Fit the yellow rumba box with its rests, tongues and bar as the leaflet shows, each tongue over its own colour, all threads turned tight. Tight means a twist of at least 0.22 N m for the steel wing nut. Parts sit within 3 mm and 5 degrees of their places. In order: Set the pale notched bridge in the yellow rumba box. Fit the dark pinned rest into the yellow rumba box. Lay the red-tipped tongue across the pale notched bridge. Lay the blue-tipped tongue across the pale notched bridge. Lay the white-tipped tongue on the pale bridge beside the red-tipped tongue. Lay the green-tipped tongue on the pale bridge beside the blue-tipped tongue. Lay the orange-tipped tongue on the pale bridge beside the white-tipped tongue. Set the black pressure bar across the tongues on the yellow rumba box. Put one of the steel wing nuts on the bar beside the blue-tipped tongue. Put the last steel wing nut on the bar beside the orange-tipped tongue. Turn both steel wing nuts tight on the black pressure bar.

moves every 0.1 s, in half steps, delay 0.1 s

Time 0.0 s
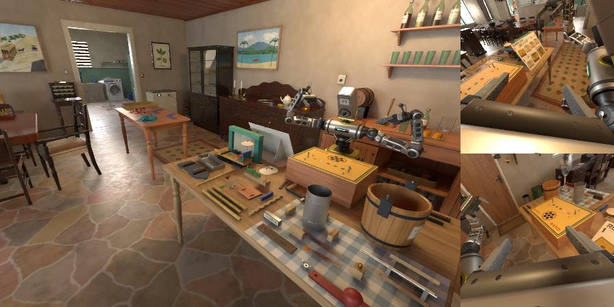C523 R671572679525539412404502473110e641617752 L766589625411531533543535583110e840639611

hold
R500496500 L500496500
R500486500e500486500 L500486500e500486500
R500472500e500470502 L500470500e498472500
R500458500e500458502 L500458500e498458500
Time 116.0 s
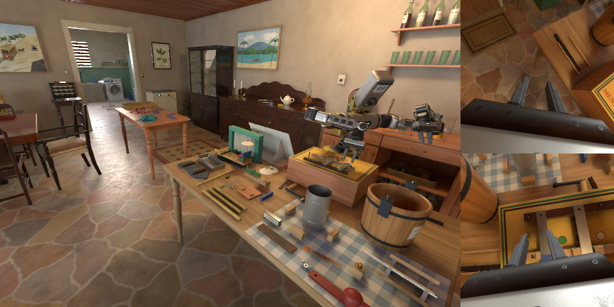C523 R678626534465584459424500565037e632570587 L800605555497584446400500506035e859595610

R539476481500464500500
R540474485500464500500
R539474491500464500500e503486504
R538474497498464500500
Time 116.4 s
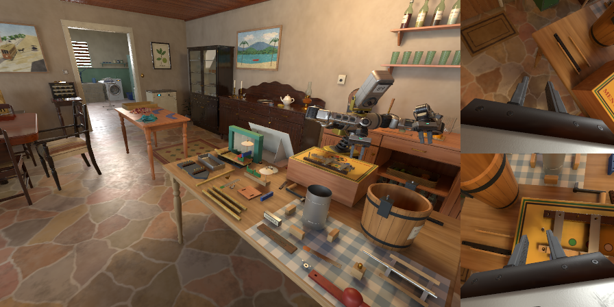C523 R686621531477584451409500542037e633568587 L800605555497584446400500506035e859594610

R537476503498466500500
R536476508500466500500
R536474510500464500500
R535474514500464498500
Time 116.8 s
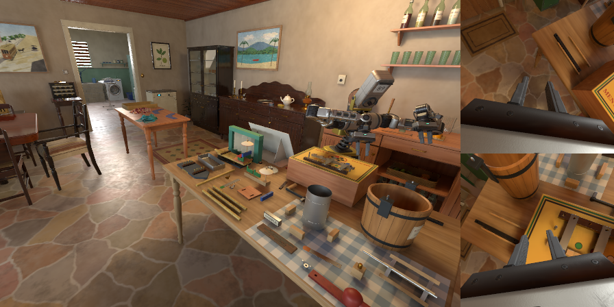C523 R694615532491584446401499516037e632567588 L800605555497584446400500506035e859594610

R534474518502464498500
R534474520500464500500
R534474522500466500500
R533476523500466500500e496492511
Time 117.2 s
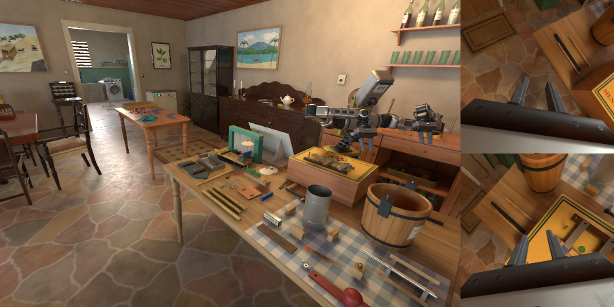C523 R702609536506584446401500489037e631567590 L800605555497584446400500506035e859594610

R529478523500468500500
R524482520500474500500
R517486515500482500500
R510494508502490500500
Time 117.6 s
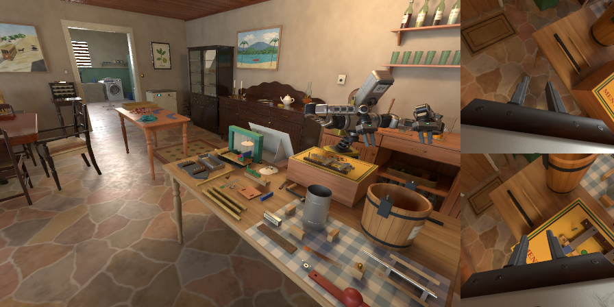C523 R708605540517584448405499468037e630566592 L800605555497584446400500506035e859595610

hold
hold
hold
R500500500 B497500497
B488500489
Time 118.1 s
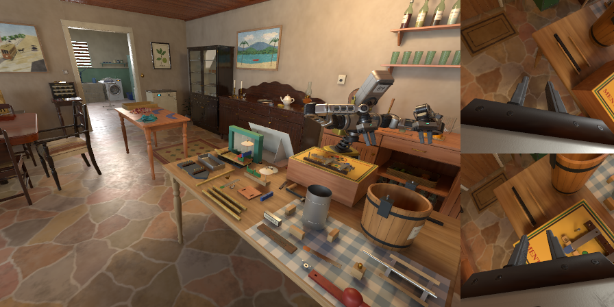C523 R709604541519584449406500465037e630566592 L800605555497584446400500506035e859594610

B475500478
B461501468
L497498505 B451502459
R498498502 L498498502 B443503452
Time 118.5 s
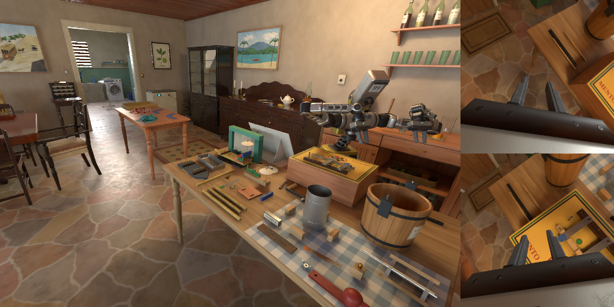C523 R699605556515584448404500473037e623566618 L791605563493584446401500514035e853595615

B439503448
R498498502 B438503446
B440503448
B444503452
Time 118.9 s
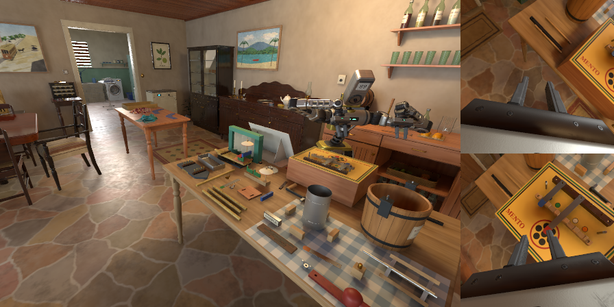C523 R682604590506584446401500488037e617566664 L774604583484584448404500529035e844594623

B452502459
B463501467
R501502496500500500500 B475500478
B488500489
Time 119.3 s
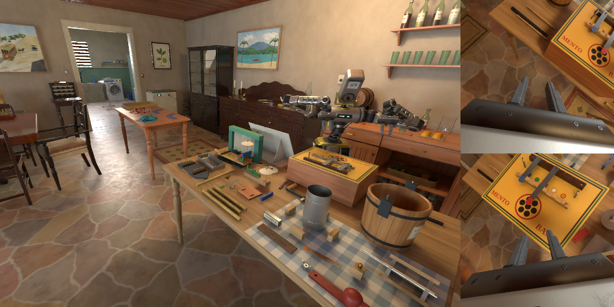C523 R673604617500584446400500500037e617566693 L764604599478584450408500540035e838594630

R501502496 L502502498 B502500493
R501502496 B517500484
B531499469
B543498454
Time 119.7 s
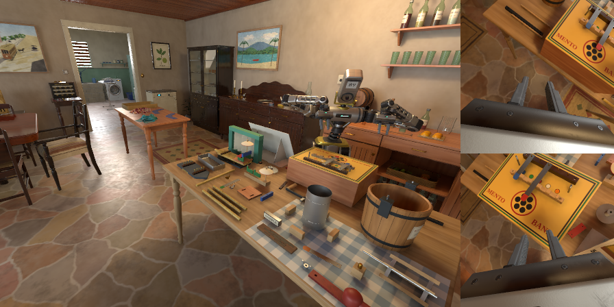C523 R669604617498584445400500504037e615566694 L759604595476584451410500544035e833594619

R496502499 L495502497 B552498444
B558497438
B560496436
B558496438
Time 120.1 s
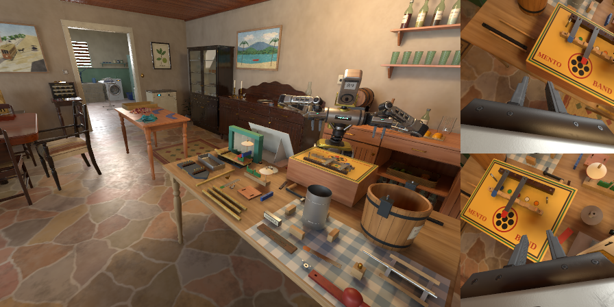C523 R646604609488584447402500521037e606566694 L731605571468584456419500559035e807595581

B552497444
B542498453
B530499466
B517500481
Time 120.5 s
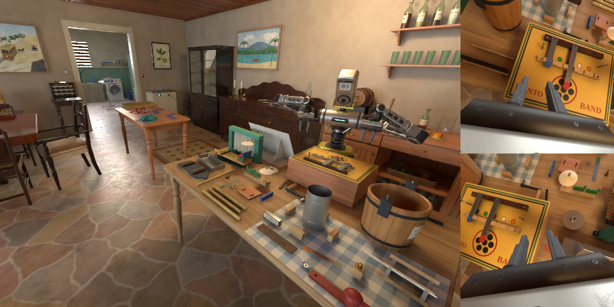C523 R624604605480584450407500536037e599566695 L702605554462584462429500571035e781595554

L504498501
R504498499 L506498501
hold
hold
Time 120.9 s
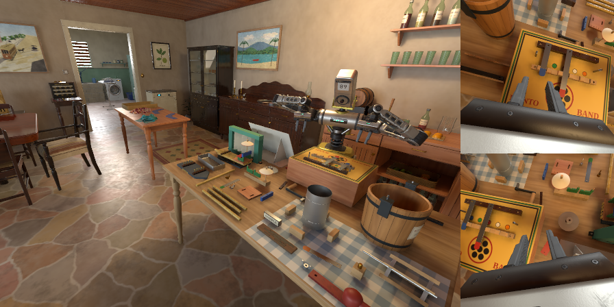C523 R622604604479584450408500538037e599566695 L699604552461584462431500572035e780594553

hold
hold
hold
R492498512502502500500
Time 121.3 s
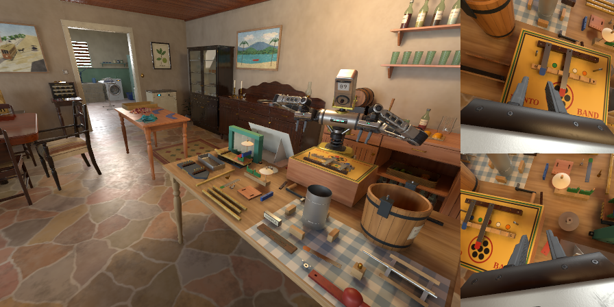C523 R622604604479584450408500538037e599566695 L699605552461584462431500572035e780595553

R483496528504502499500
R466496551506504497500
R450498572508508497500
R442500586509510496500
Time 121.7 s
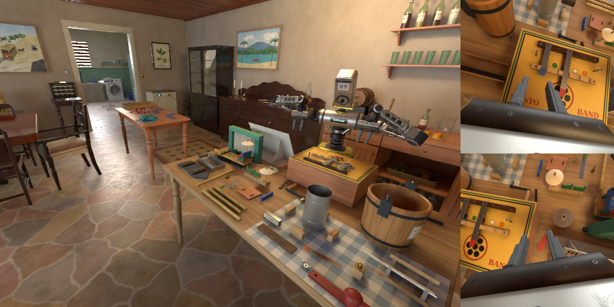C523 R615603615479586454409500542037e599572705 L699605552461584462431500572035e780595553

R441502590511510494500
R441502590511510494500
R439500592511510494500
R437500593511510496500
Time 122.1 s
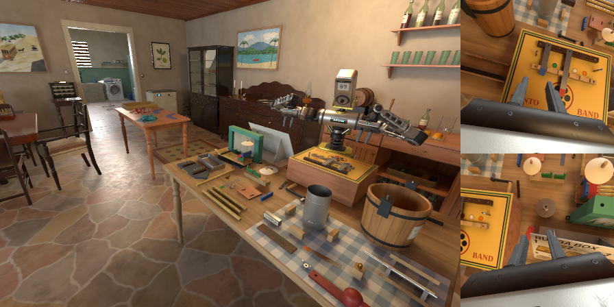C523 R602604634480590462412501548037e602584720 L699605552461584463431500572035e780595553

R437502593511510496500
R439502590513510494500
R439500590513510494500
R439500592511510494500
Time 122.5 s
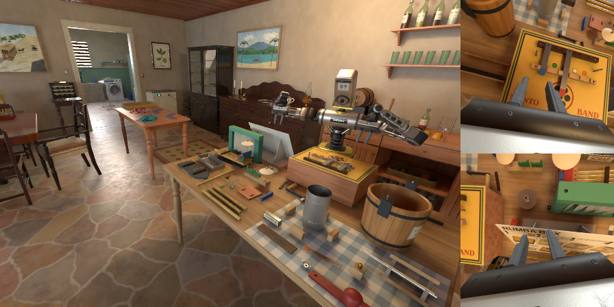C523 R589604654482594471416500554037e606594729 L699605552461584463431500572035e780595553

R441502590511510494500e515534518
R449502576509510494500e510524512
R456500561508508497500e511504514
R461498556508506497500e514488522
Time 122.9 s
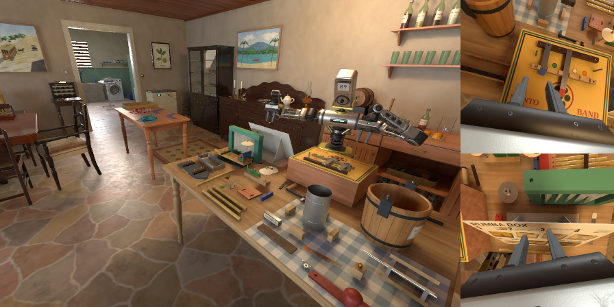C523 R578604671484596478420501560037e609598733 L699604552461584462431500572035e780594553

R458500562508508497500e517480525
R454500569507508495500e519480525
R449500576509508494500e518476521 Le502496498
R444502583509510494500e515472518 Le500498498
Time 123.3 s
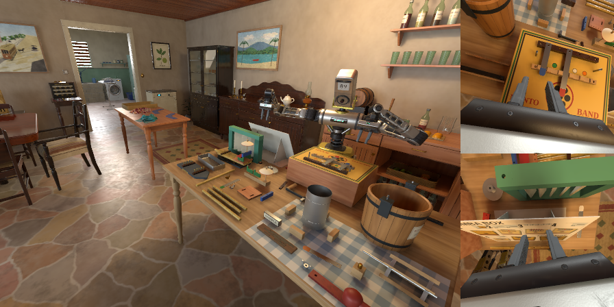C523 R568604686488598484423501564037e613594738 L699604552461584462431500572035e780594553

R441502590509510494500e510472510 Le500500498
R441500592509510492500e504470501
R441502590511510492500e499466494
R443504588511510492500e494472487
